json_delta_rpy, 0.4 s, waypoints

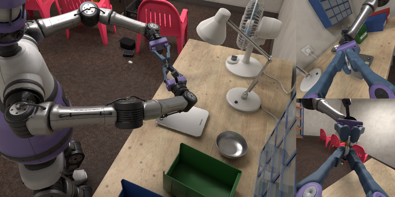R 645 -47 1085, 0 99 12, 100 0 1, 5. L 642 -37 1130, -6 -99 -12, -99 7 -14, 2. Camera 241 -880 1823, 24 66 -71, 94 -35 -1

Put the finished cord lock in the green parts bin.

{"right": {"position": {"x": 0.1, "y": 0.1, "z": -0.1}, "grip": 0.00}, "left": {"position": {"x": 1.6, "y": -2.5, "z": -6.7}, "rotation": {"roll": 1.6, "pitch": -3.9, "yaw": 1.6}, "grip": 0.00}}
